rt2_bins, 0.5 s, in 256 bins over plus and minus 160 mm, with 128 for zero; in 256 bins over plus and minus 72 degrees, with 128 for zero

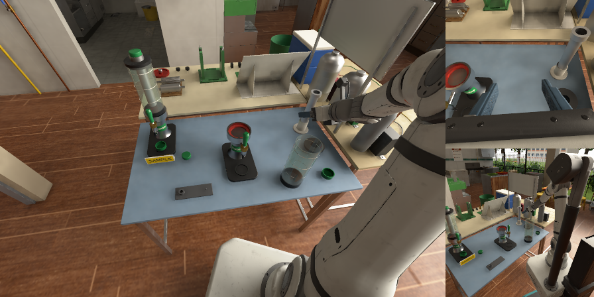R 644 -9 1082, 64 42 -64, 54 -84 -1, 72. Base. Camera -2 170 1544, 63 17 -76, 26 -96 0

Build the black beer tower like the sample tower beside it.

0 134 54 70 128 128 117 88 128 128 128
